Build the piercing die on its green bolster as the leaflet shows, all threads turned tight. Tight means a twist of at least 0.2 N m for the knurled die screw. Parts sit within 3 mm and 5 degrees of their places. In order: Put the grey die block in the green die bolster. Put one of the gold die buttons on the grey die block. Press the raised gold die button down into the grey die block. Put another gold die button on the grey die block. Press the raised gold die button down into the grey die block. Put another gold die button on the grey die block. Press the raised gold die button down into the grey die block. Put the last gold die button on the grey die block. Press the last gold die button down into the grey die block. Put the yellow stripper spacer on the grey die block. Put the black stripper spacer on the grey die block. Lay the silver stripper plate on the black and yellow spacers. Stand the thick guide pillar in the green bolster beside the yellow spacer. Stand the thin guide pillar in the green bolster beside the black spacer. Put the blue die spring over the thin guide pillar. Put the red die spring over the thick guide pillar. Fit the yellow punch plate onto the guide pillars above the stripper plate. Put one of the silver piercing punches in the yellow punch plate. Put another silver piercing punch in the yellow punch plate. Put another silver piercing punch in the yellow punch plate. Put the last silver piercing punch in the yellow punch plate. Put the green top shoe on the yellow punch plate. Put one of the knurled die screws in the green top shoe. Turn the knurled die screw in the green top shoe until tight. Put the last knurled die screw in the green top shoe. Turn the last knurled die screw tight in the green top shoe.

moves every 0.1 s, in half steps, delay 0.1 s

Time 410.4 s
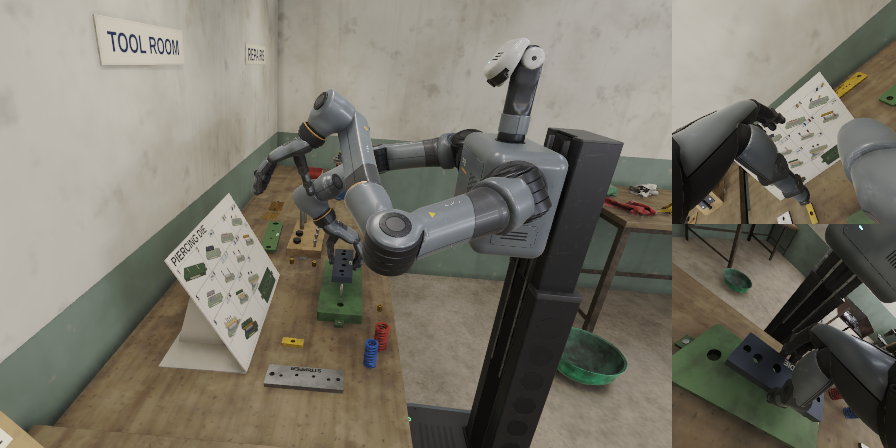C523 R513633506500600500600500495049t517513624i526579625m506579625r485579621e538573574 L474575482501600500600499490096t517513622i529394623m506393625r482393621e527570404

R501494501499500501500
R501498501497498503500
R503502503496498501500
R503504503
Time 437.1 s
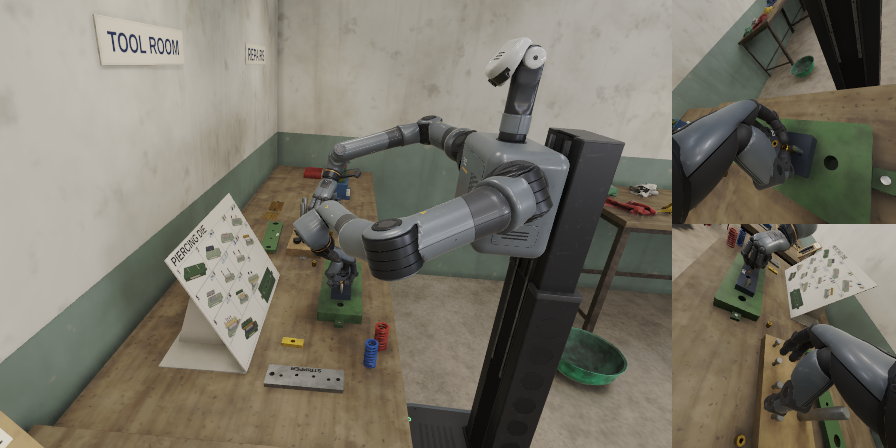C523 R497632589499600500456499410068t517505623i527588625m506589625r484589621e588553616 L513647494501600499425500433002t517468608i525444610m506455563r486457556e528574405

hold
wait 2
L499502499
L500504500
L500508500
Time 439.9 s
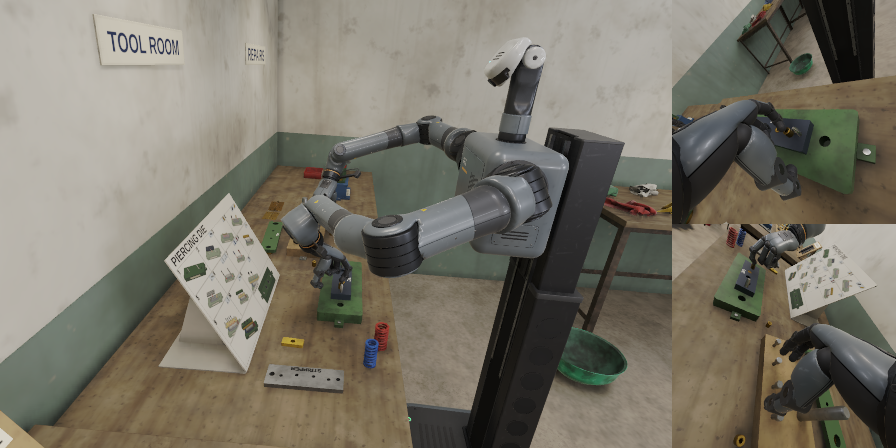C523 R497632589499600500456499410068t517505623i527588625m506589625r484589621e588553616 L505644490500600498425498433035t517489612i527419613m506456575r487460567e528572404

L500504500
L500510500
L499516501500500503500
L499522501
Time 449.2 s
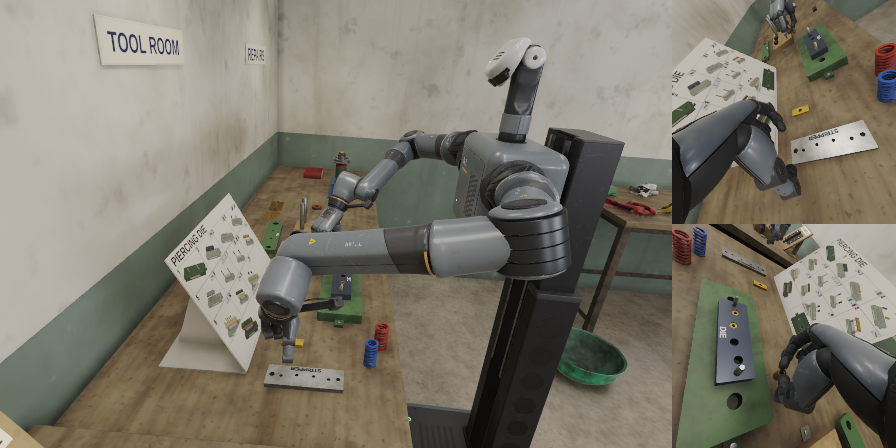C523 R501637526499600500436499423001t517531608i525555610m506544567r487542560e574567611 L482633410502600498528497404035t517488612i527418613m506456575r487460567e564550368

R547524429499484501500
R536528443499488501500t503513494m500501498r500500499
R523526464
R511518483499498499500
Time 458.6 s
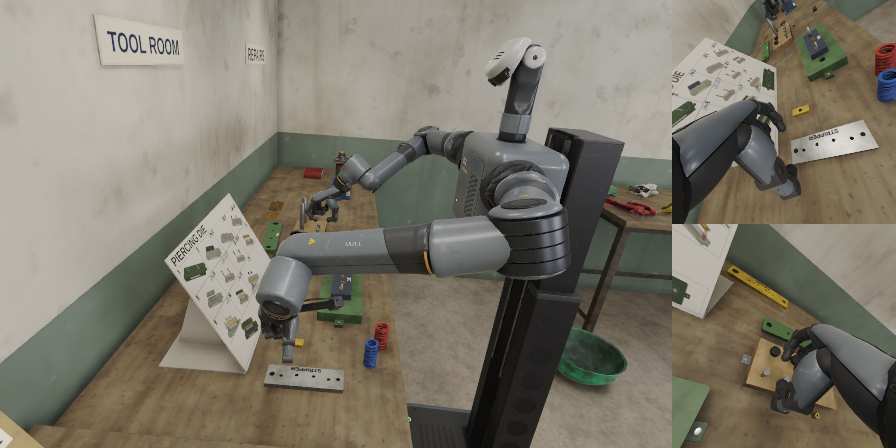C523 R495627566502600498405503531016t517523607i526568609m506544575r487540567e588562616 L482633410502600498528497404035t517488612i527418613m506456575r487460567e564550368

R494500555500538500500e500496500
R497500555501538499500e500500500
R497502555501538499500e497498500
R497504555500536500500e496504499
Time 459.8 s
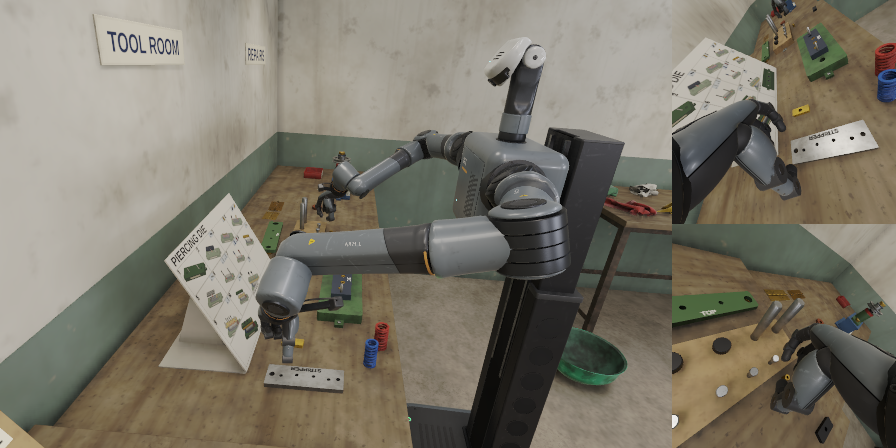C523 R497637596500600496457504590016t517523607i526568609m506544575r487540567e588566615 L482633410502600498528497404035t517488612i527418613m506456575r487460567e564550368

R520536539501538499500
R519536538500538500500
R519536538500536500500
R519538535500534500500e493514496
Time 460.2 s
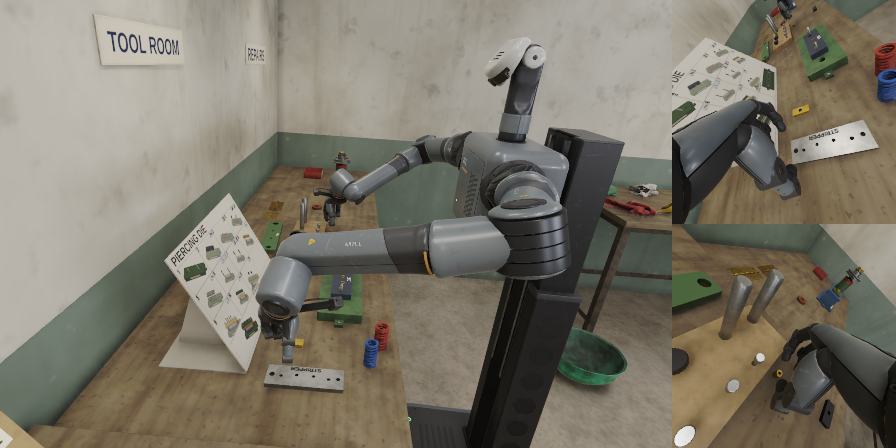C523 R502646605499600496488504599016t517523607i526568609m506544575r487540567e587571614 L482633410502600498528497404035t517488612i527418613m506456575r487460567e564550368

R515532525500526500500
R509524514500516500500
R504516507
hold
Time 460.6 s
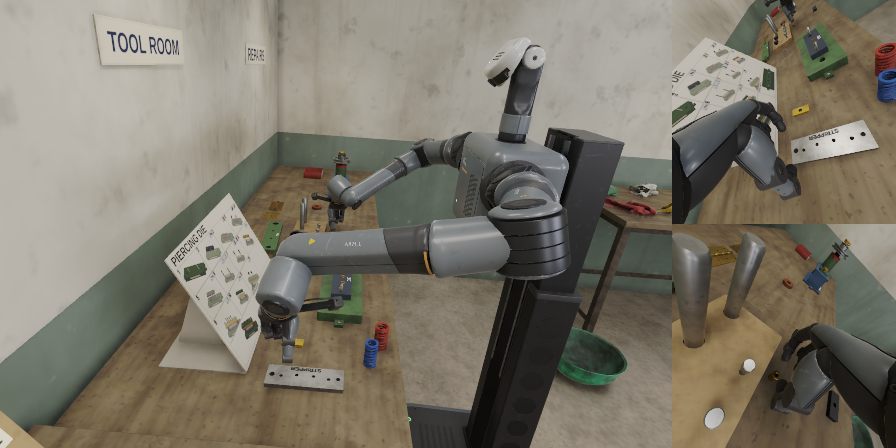C523 R504652610498600496505504600016t517523607i526568609m506544575r487540567e586573614 L482633410502600498528497404035t517488612i527418613m506456575r487460567e564550368

hold
hold
R499502499503500500500
R497506497504500499500
R499510496504500499500
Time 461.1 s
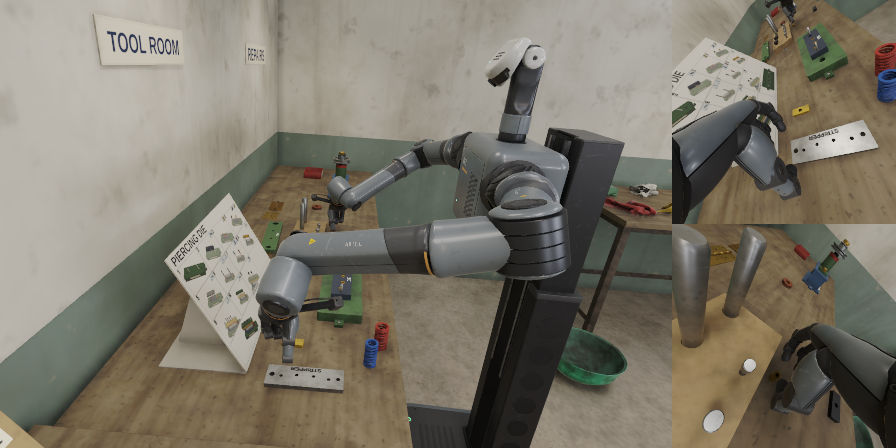C523 R504653610498600497505503600016t517523607i526568609m506544575r487540567e586574613 L482633410502600498528497404035t517488612i527418613m506456575r487460567e564550368

R499514496504500499500
R499516496
R500512497503500500500
hold
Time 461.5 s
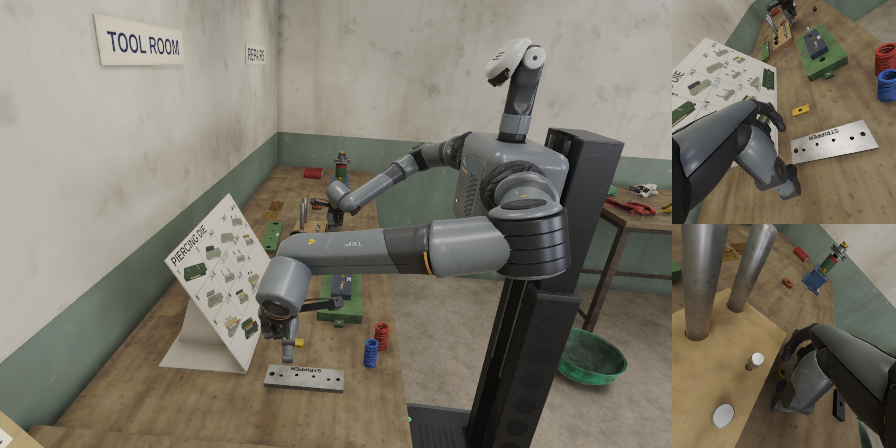C523 R504655609499600500505501600016t517523607i526568609m506544575r487540567e584577612 L482633410502600498528497404035t517488612i527418613m506456575r487460567e564550368

R500502500
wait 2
Rt500503500i500497500
Rt500505500i500495500
hold
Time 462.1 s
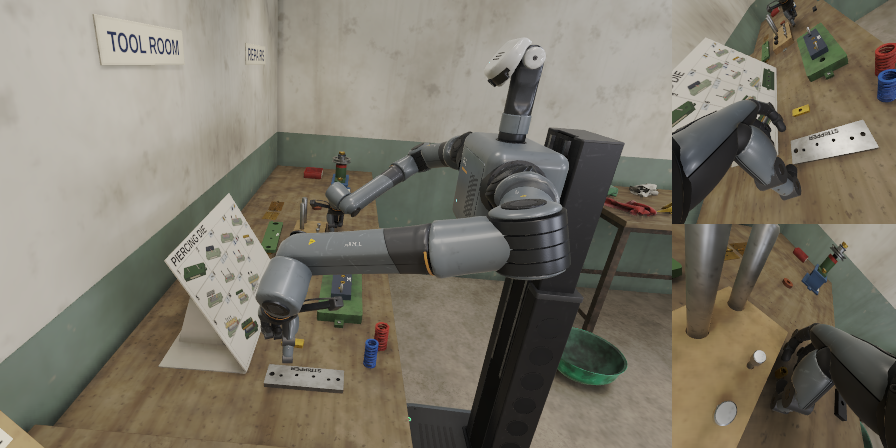C523 R504656609499600500505500600016t517524607i526568609m506544575r487540567e584578612 L482633410502600498528497404035t517488612i527418613m506456575r487460567e564550368

Ri500495500
Rt500502500i500495500
Ri500495500
Rt500502500i500495500
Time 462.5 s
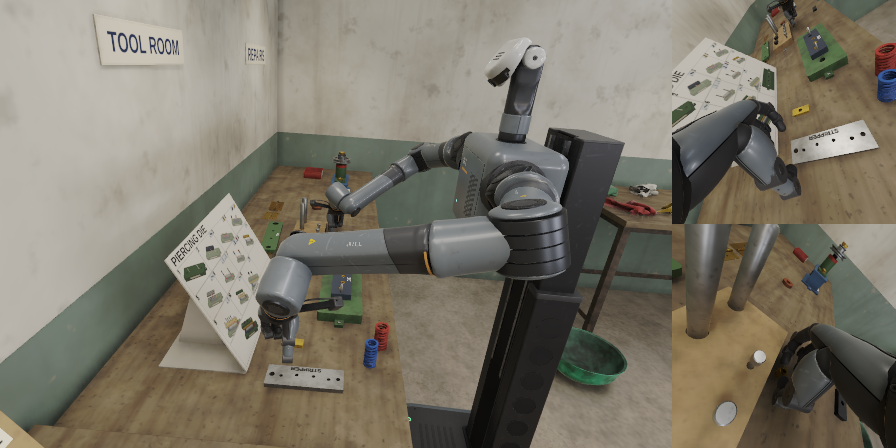C523 R504656609499600500505500600008t518529607i525562609m506544575r487540567e584578612 L482633410502600498528497404035t517488612i527418613m506456575r487460567e564550368

Rt500503500i500495500
Rt500503500i500495500
Rt500504500i500495500
Rt500500499i500499499
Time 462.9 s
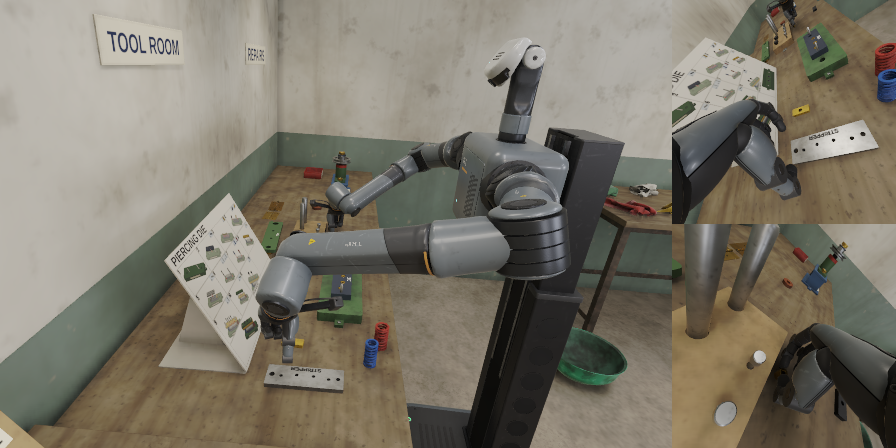C523 R504656609499600500505500600002t518531608i525556609m506544575r487540567e584578612 L482633410502600498528497404035t517488612i527418613m506456575r487460567e564550368

Rt501504498i500496497m500500499r500500499
Rt501508496i499492494m500500497r500500497
Rt501511496i499490494
Rt501509497i499492495m500500497r500500497
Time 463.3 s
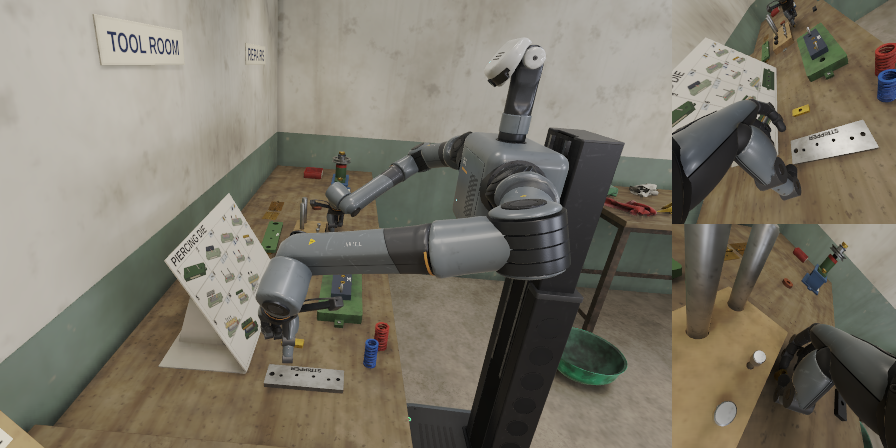C523 R504656609499600500505500600002t517531607i525555609m506544574r487540566e584578612 L482633410502600498528497404035t517488612i527418613m506456575r487460567e564550368

R500492500t502507498i500493497m500500497r500500497
R501480501500498500500m500500497r500500497
R500464500500492500500m500500497r500500497
R501456499500484500500m500500497r500500497
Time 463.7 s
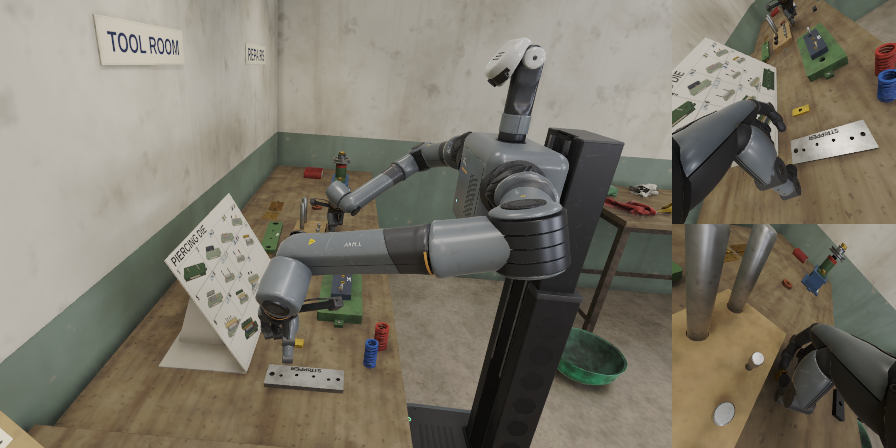C523 R504655609499600500504500600001t516532608i525555610m506544570r487540562e585576612 L482633410502600498528497404035t517488612i527418613m506456575r487460567e564550368

R501452499500476500500
R500454500500468500500m500500497r500501498
R501456501500462500500
R501458501500462500500m500500497r500501498
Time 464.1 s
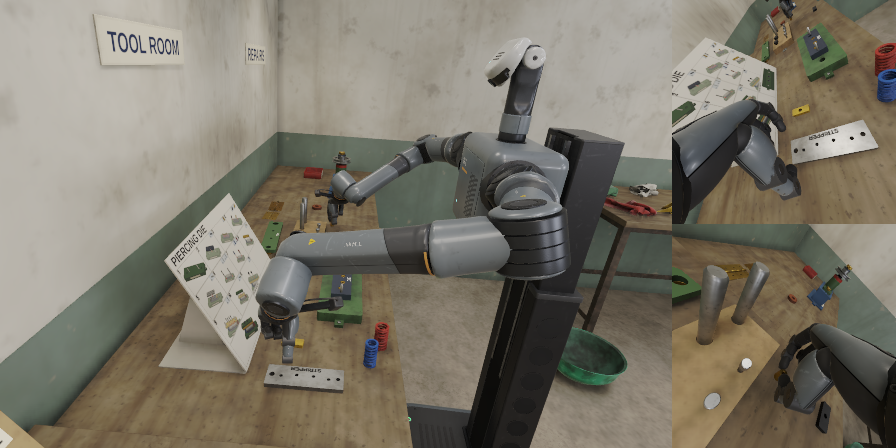C523 R504644609499600501487499599001t517532608i525555610m506544567r487540559e589569615 L482633410502600498528497404035t517488612i527418613m506456575r487460567e564550368

R500456500500462500500
R500456500500462500500t502507497i499493495m500501498r500501499
R500458500500462500500r500502499
R500460497500462500500
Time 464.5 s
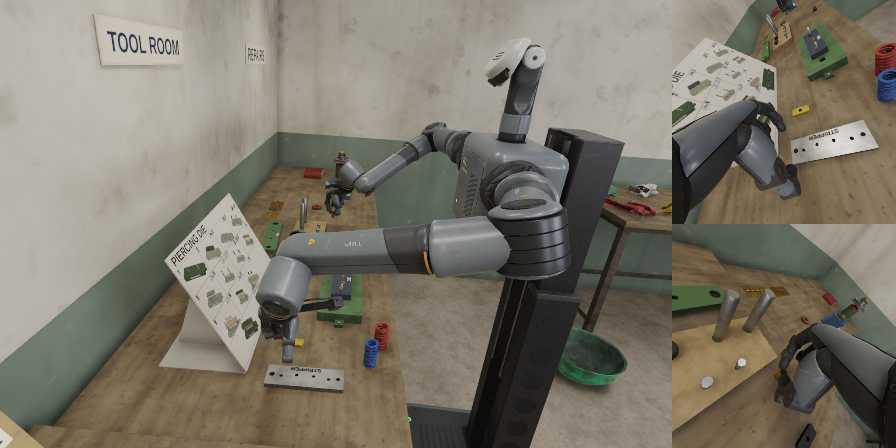C523 R504635609499600501459499591001t517532608i525555610m506544564r487542557e596558617 L482633410502600498528497404035t517488612i527418613m506456575r487460567e564550368

R501466490500462500500
R503476480499462499500
R502488469497462500500
R502496460499462501500
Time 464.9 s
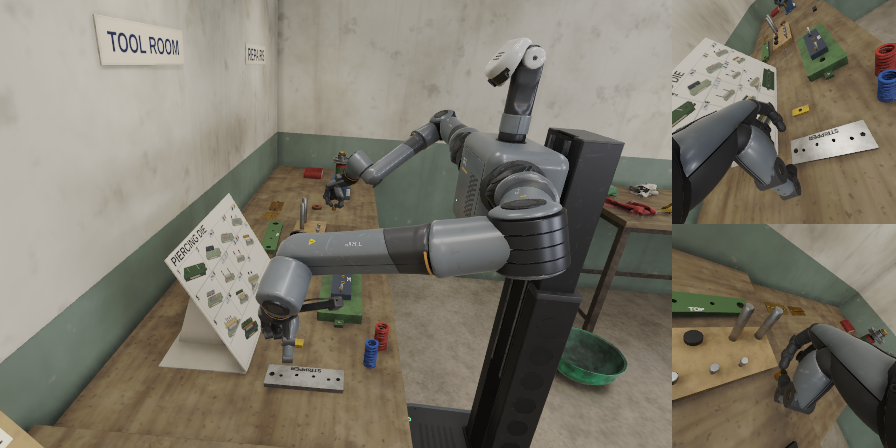C523 R504628607499600501435499576002t517532608i525555610m506545563r486543556e601547617 L482633410502600498528497404035t517488612i527418613m506456575r487460567e564550368

R504500459500462500500
R505500457500462500500
R505500457500462500500
R505500457500464500500
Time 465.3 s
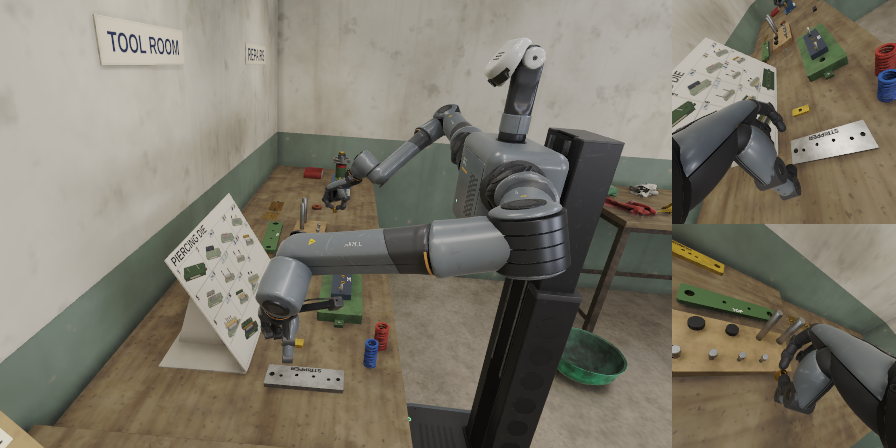C523 R505628598499600501416499554002t517532608i525555610m506545563r486543556e604542616 L482633410502600498528497404035t517488612i527418613m506456575r487460567e564550368

R502500458499464501500
R502500458499462501500
R504500459500462500500
R505500457499462499500
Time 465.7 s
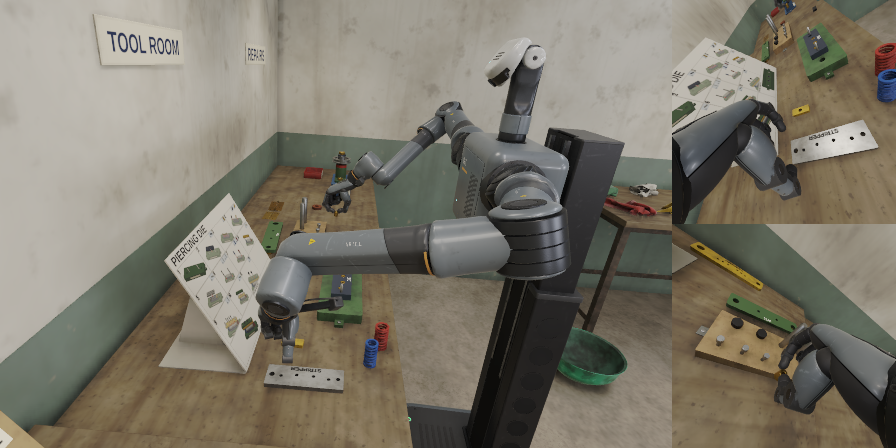C523 R506628589498600500404498529002t517532608i525555610m506545563r486543556e605540616 L482633410502600498528497404035t517488612i527418613m506456575r487460567e564550368

R504500456499462499500
R502498458500462500500
R502500458500462500500
R505500457499462501500
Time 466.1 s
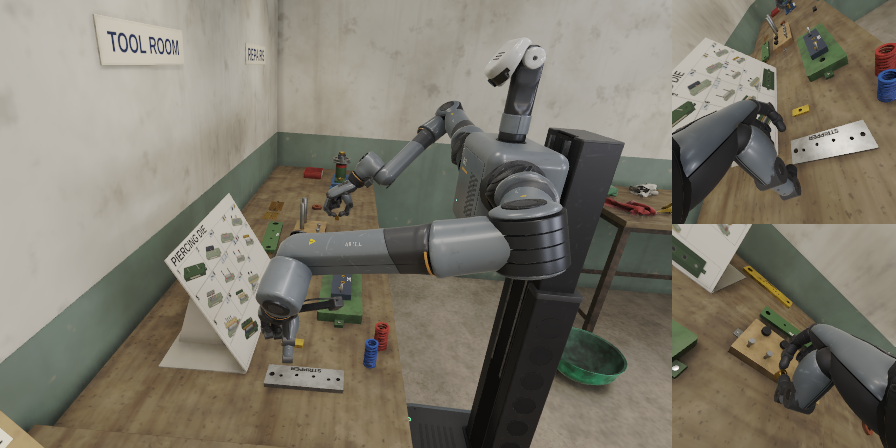C523 R507628579499600500400499501002t517532608i525555610m506545563r486543556e605540616 L482633410502600498528497404035t517488612i527418613m506456575r487460567e564550368

R505500457499462501500
R504500459500462500500
R502500458500462500500
R504498456500462500500
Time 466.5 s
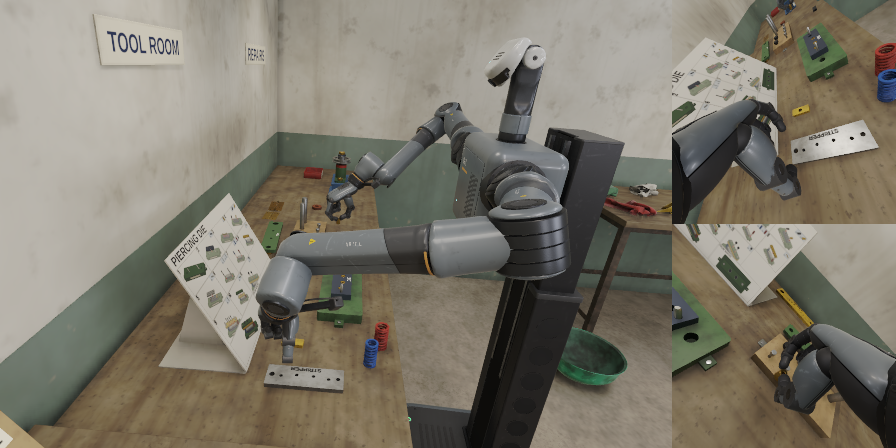C523 R508628570498600500404498473002t517532608i525555610m506545563r486543556e604542616 L482633410502600498528497404035t517488612i527418613m506456575r487460567e564550368

R505498457500462500500
R504500456500462500500
R504500456500462500500
R504500459500462500500
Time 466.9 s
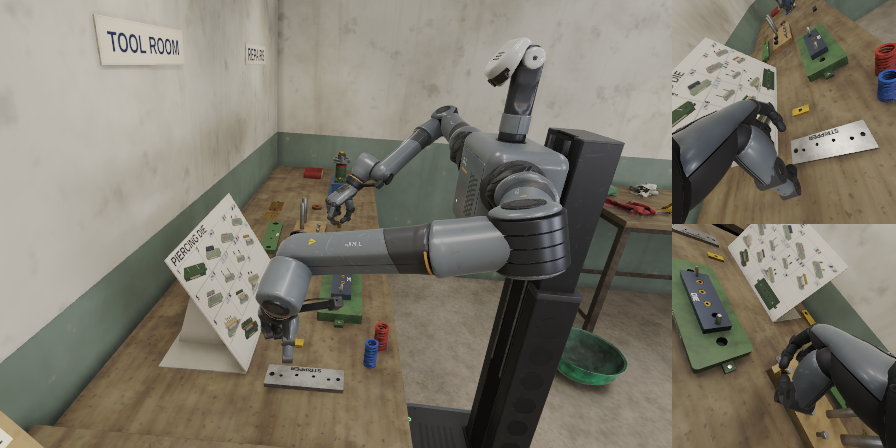C523 R509628561498600499415498447002t517532608i525555610m506545563r486543556e601545616 L482633410502600498528497404035t517488612i527418613m506456575r487460567e564550368

R504500459500462500500e470512499
R504500459501462499500e467514499
R502498458500460500500e467520499
R504500456499460499500e467526499
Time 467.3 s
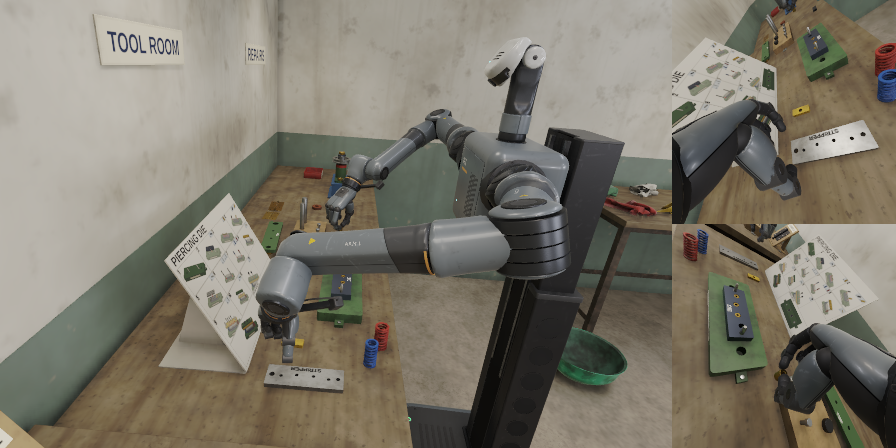C523 R510628552498600499433499426002t517532608i525555610m506545563r486543556e595548617 L482633410502600498528497404035t517488612i527418613m506456575r487460567e564550368

R504498456500462500500e465526496
R504500459500462500500e467532496
R504500459500462500500e465532494
R504500459500462500500
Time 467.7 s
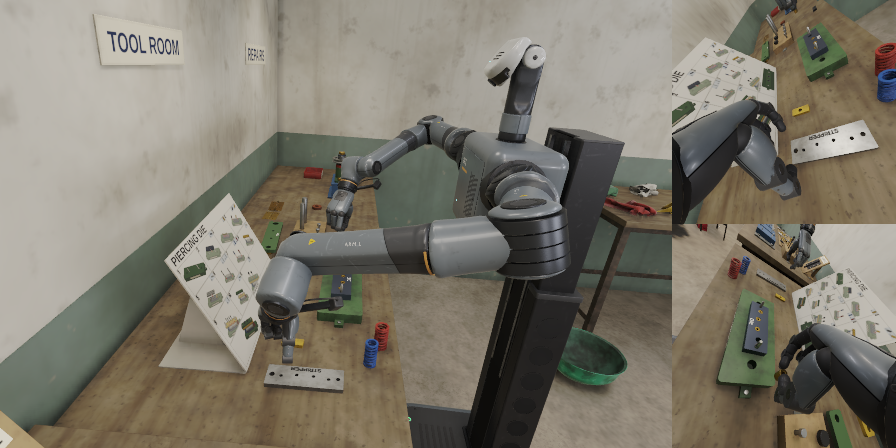C523 R511628543499600499457499409002t517532608i525555610m506545563r486543556e588554616 L482633410502600498528497404035t517488612i527418613m506456575r487460567e564550368

R502498458500462500500
R504500456500462500500
R504500456500462500500t503507497
R502500458500462500500
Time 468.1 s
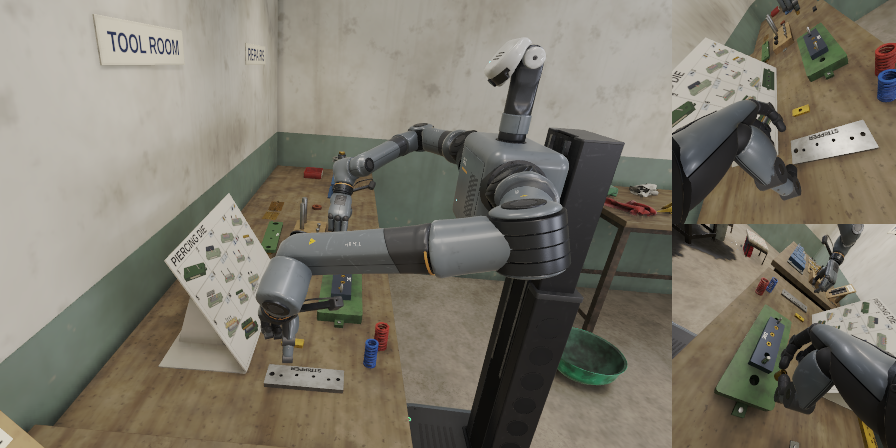C523 R511628535499600499481499402002t517532608i525555610m506545563r486543556e580560614 L482633410502600498528497404035t517488612i527418613m506456575r487460567e564550368

R502498458500462500500
R504498456500462500500t502506497i499494496
R504500459500464500500
R504504462501464499500
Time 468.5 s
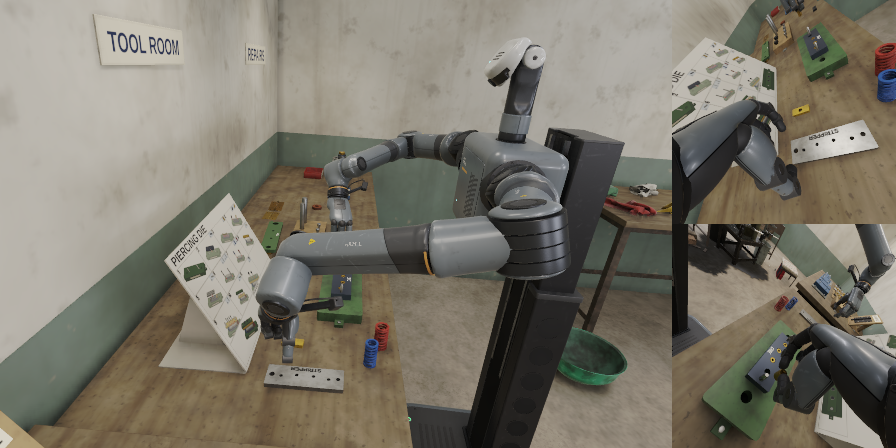C523 R512628524499600499513499401002t518531608i525555610m506545563r486543556e570567609 L482633410502600498528497404035t517488612i527418613m506456575r487460567e564550368

R502512469500462500500
R502522477500462500500e460516470
R501530490500462500500
R500538497500462500500t502506498
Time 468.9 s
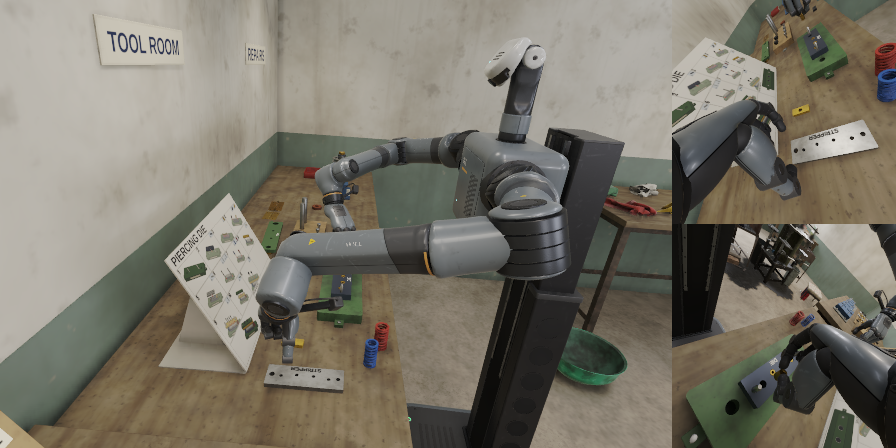C523 R513630518500600499540499408002t518531608i525555610m506545563r486543556e560571602 L482633410502600498528497404035t517488612i527418613m506456575r487460567e564550368

R500542500500464500500t502507497i499493495
R500542500500468500500t502506497i499494496
R500536500500478500500
R501528501500488500500t502506498
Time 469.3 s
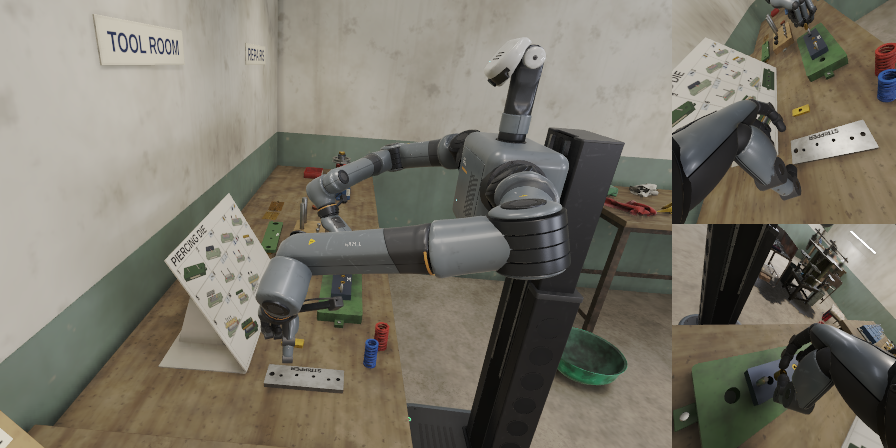C523 R513638517500600499561499421002t518531608i525555609m506545563r486543556e555576596 L482633410502600498528497404035t517488612i527418613m506456575r487460567e564550368

R500514500
R500504500
hold
hold
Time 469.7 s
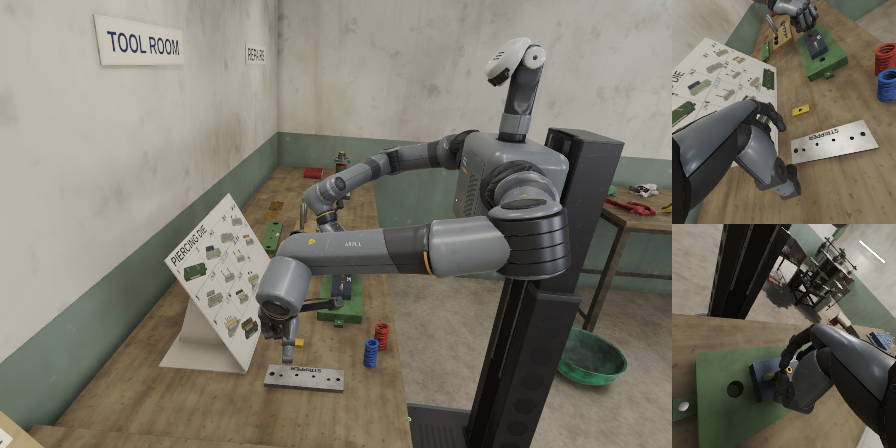C523 R513643517500600499567499426002t518531608i525555609m506545563r486543556e554578594 L482633410502600498528497404035t517488612i527418613m506456575r487460567e564550368

R500500500
R500504500
R503508500
R503510500
R500510500
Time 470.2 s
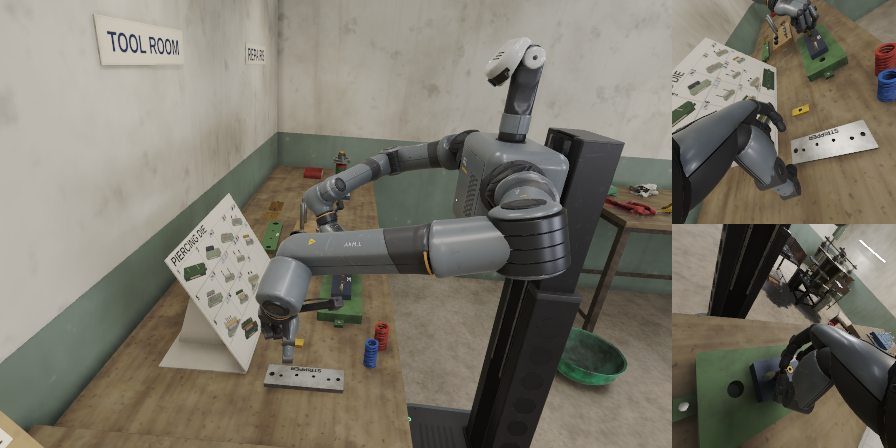C523 R513644517500600499567499426002t518531608i525555609m506545563r486543556e554578594 L482633410502600498528497404035t517488612i527418613m506456575r487460567e564550368

R500510500
R500512500
R500500500t501507497
Rt501508496i499493496
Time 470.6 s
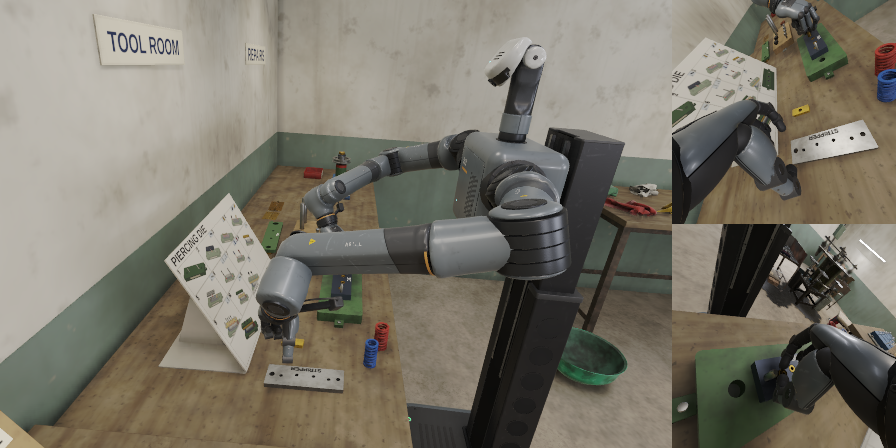C523 R513645517500600499567499426003t518531608i525555609m506545563r486543556e554579594 L482633410502600498528497404035t517488612i527418613m506456575r487460567e564550368

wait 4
Rt501507497i500494497
R500500500
R500502500
R499504501
R496504501
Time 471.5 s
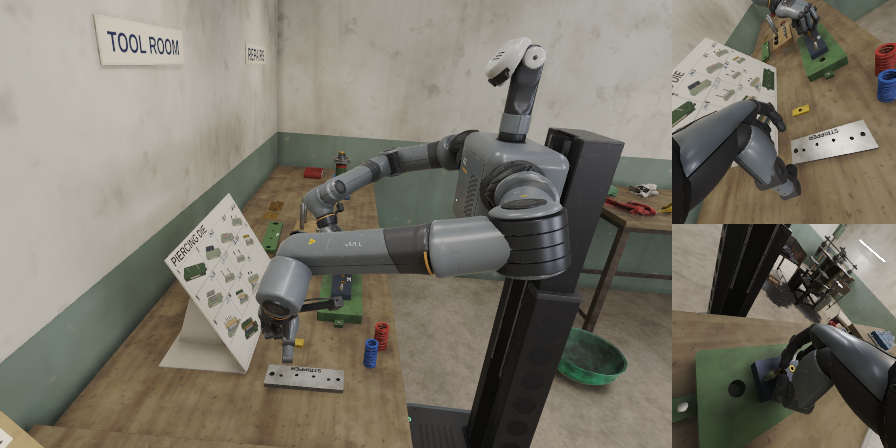C523 R513645517500600499567499426002t518531608i525555609m506545563r486543556e554579594 L482633410502600498528497404035t517488612i527418613m506456575r487460567e564550368

R497504500t501508496i500493496
R500504497t501509496i499492495
R503504497t501510496i499491495
R506504500t501512495i499490494
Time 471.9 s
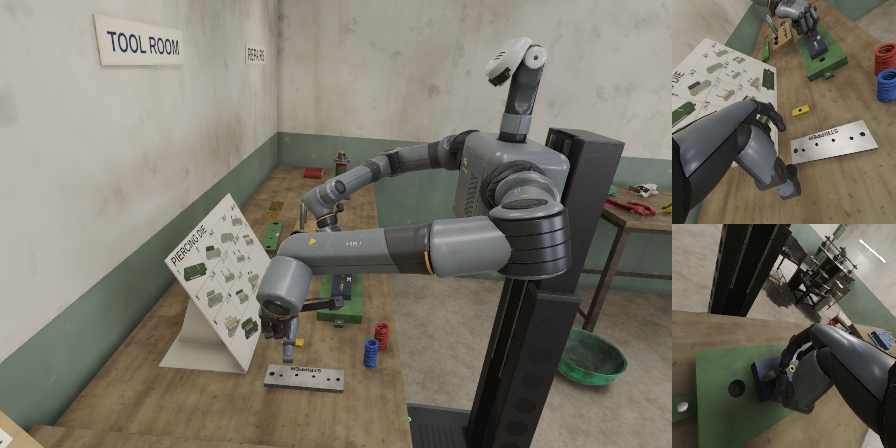C523 R513645517500600499567499426003t518531608i525555609m506545563r486543556e554579594 L482633410502600498528497404035t517488612i527418613m506456575r487460567e564550368

R503502503t501513494
R501502504
R499504504
R496504501
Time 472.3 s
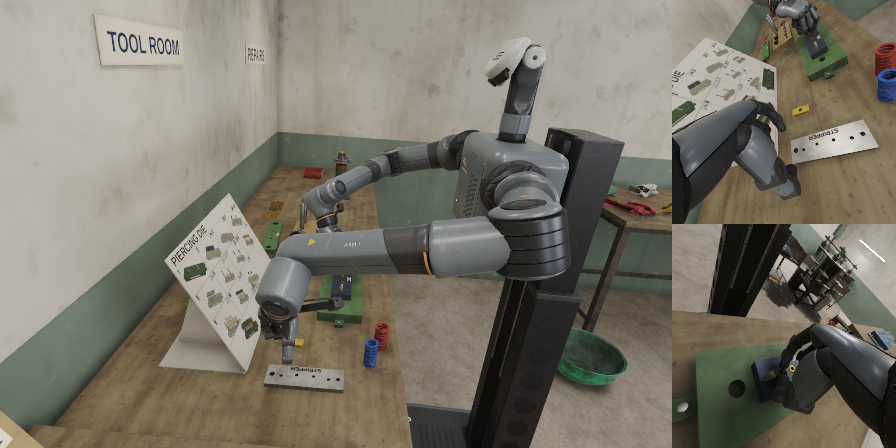C523 R513645517500600499567499426002t518531608i525555609m506545563r486543556e554579594 L482634410502600498528497404035t517488612i527418613m506456575r487460567e564550368

R497504500
R500502500
hold
hold
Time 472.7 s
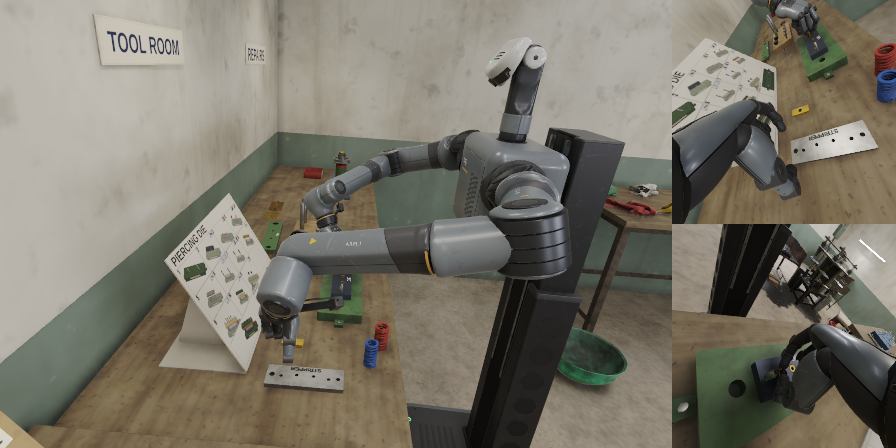C523 R513645517500600499567499426002t518531608i525555609m506545563r486543556e554579594 L482633410502600498528497404035t517488612i527418613m506456575r487460567e564550368

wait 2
R500504500
hold
R500500500
hold
R501500499
R499496499
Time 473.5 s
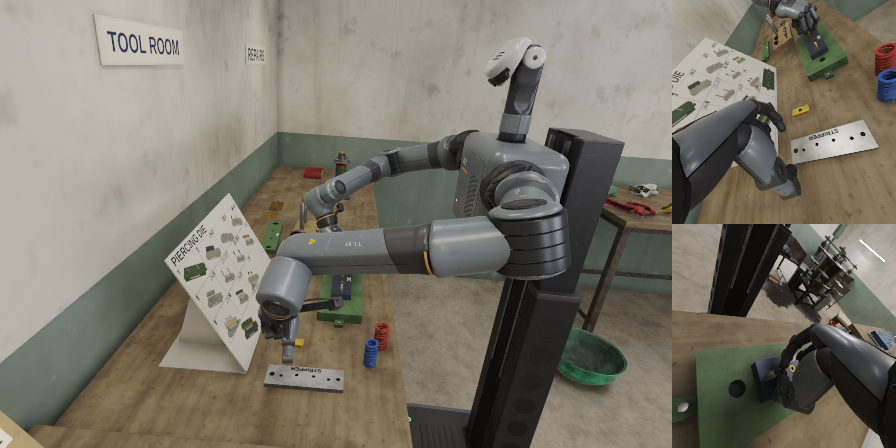C523 R513645517500600499567499426002t518531608i525555609m506545563r486543556e554579594 L482633410502600498528497404035t517488612i527418613m506456575r487460567e564550368

R497498500
R497500500
R500504500
R497504500
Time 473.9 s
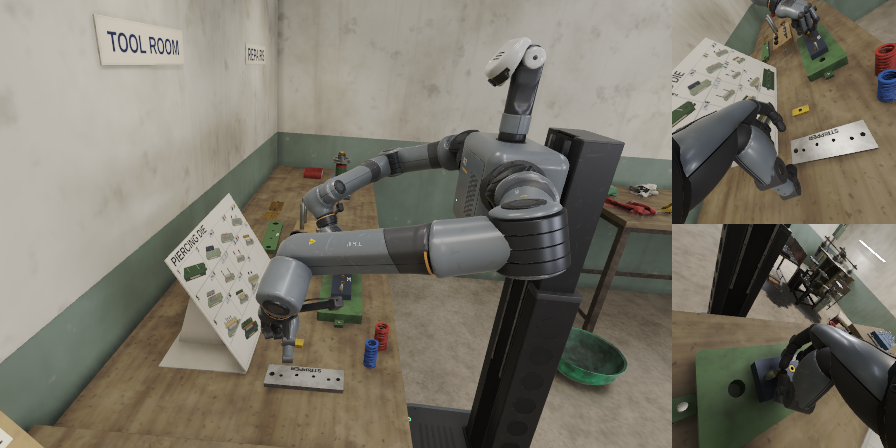C523 R513645517500600499567499426002t517532608i525555610m506545563r486543556e554579594 L482633410502600498528497404035t517488612i527418613m506456575r487460567e564550368

R499506501
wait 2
R499504501
R499502501
R499500504
hold
R500502503
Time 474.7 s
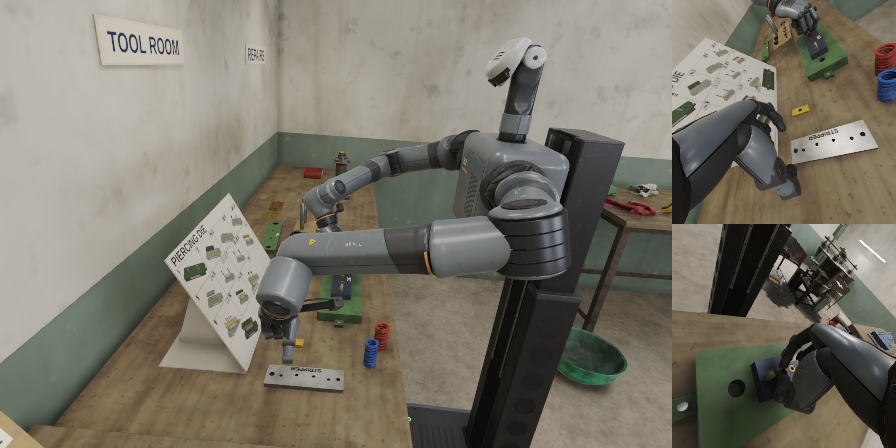C523 R513645517500600499567499426002t517532608i525555610m506545563r486543556e554580594 L482633410502600498528497404035t517488612i527418613m506456575r487460567e564550368

hold
R501504501
hold
R500506503
R501504504
R504502504
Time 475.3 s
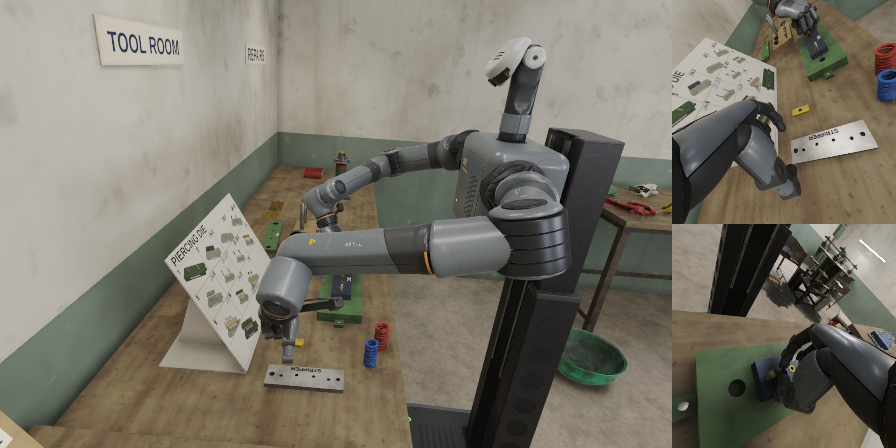C523 R513645517500600499567499426002t517532608i525555609m506545563r486543556e554580594 L482633410502600498528497404035t517488612i527418613m506456575r487460567e564550368

R501500501
R500502500
R500504500
Rt504511495i499488493
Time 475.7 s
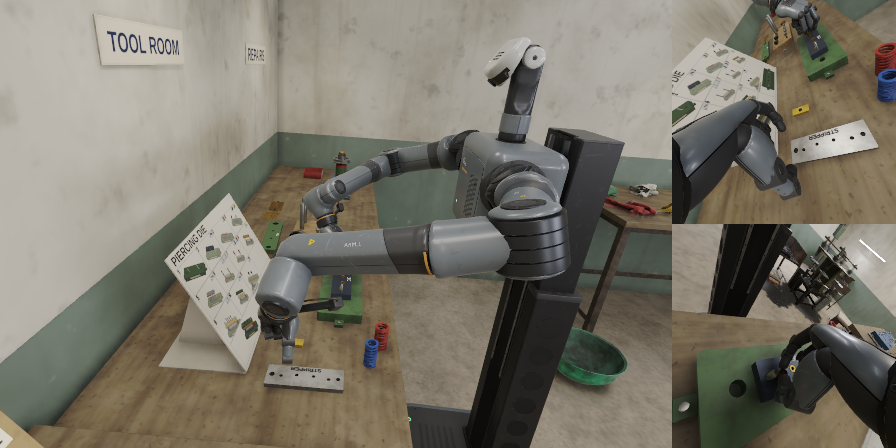C523 R513645517500600499567499426002t516532608i525555610m506545563r486543556e555580594 L482633410502600498528497404035t517488612i527418613m506456575r487460567e564550368

R500506500
R501504501
R504502499
R504502499500500500500
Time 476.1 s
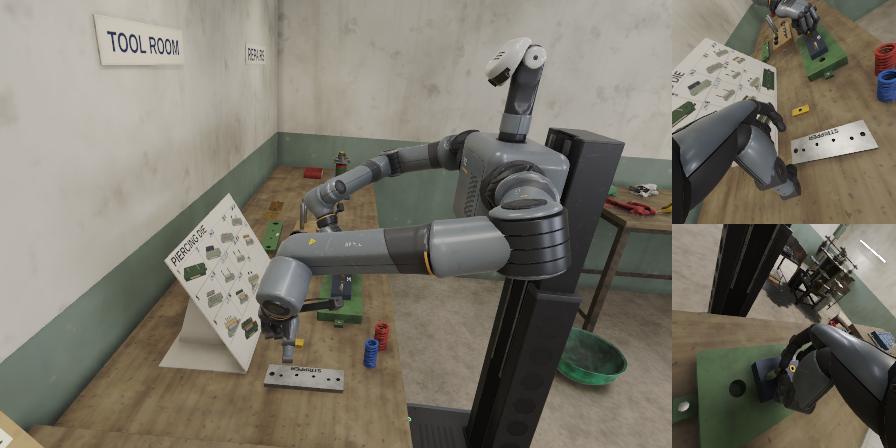C523 R513645517500600499567499426002t516532608i525555610m506545563r486543556e555580594 L482633410502600498528497404035t517488612i527418613m506456575r487460567e564550368

R503500497
R503498497
hold
R501502499
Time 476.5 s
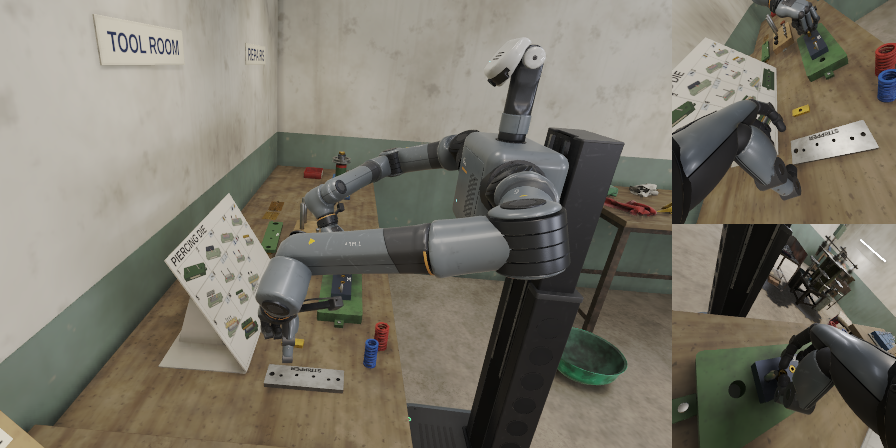C523 R513645517500600499567499426002t517531608i525555610m506545563r486543556e555580594 L482633410502600498528497404035t517488612i527418613m506456575r487460567e564550368

hold
R500504500
R501506499
R500504497
R497502497
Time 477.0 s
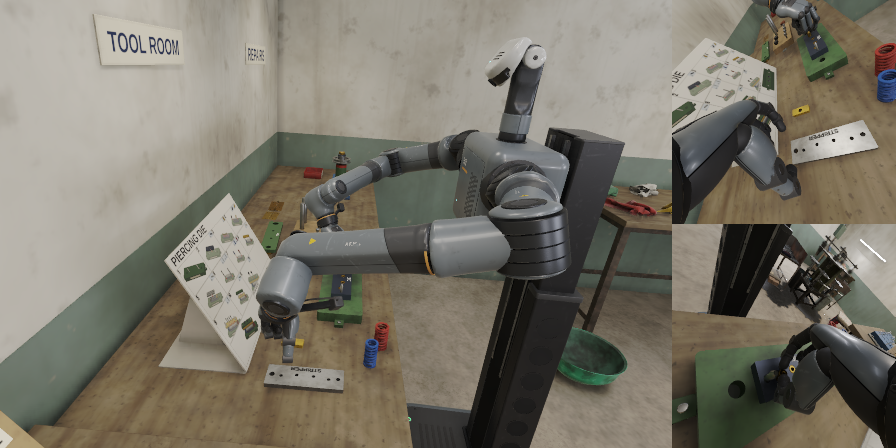C523 R513645517500600499567499426002t517531608i525554610m506545563r486543556e555580594 L482633410502600498528497404035t517488612i527418613m506456575r487460567e564550368

R499502499
R500502500
hold
hold
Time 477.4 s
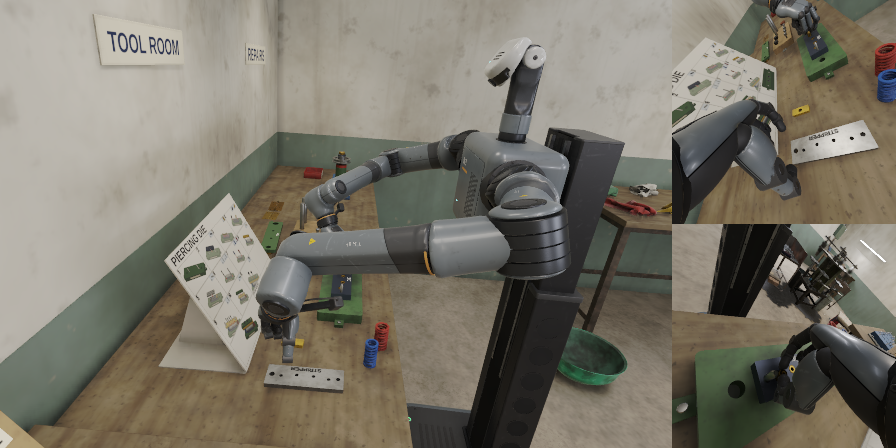C523 R513645517500600499567499426002t517531608i525554610m506545563r486543556e555580594 L482633410502600498528497404035t517488612i527418613m506456575r487460567e564550368

hold
R497500500
R494498500
R493500499
R494498500
R496496501
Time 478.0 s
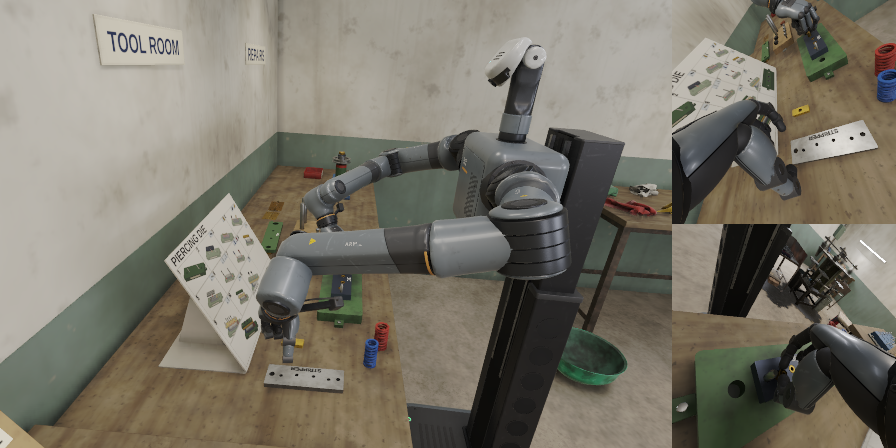C523 R513645517500600499567499426002t517531608i525555610m506545563r486543556e554580594 L482633410502600498528497404035t517488612i527418613m506456575r487460567e564550368

R497498503
R497500503
R499502501
R499504501
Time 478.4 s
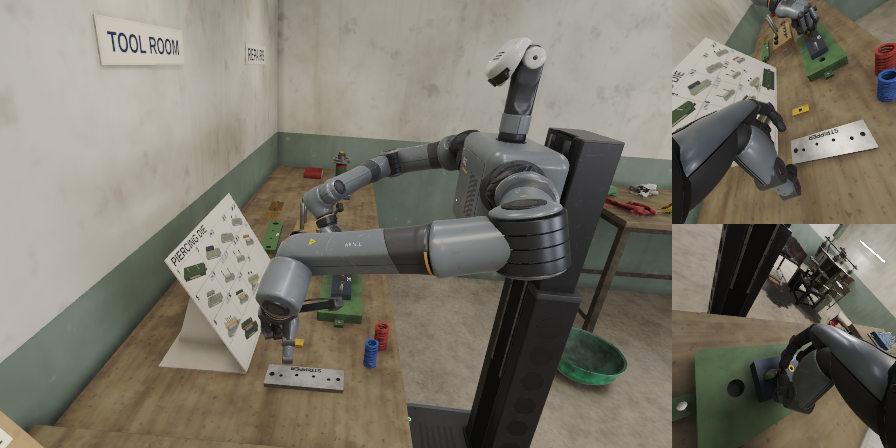C523 R513645517500600499567499426002t518531608i525555610m506545563r486543556e554580594 L482633410502600498528497404035t517488612i527418613m506456575r487460567e564550368

R499506501
hold
R497504506
R497502506
R500502503
hold
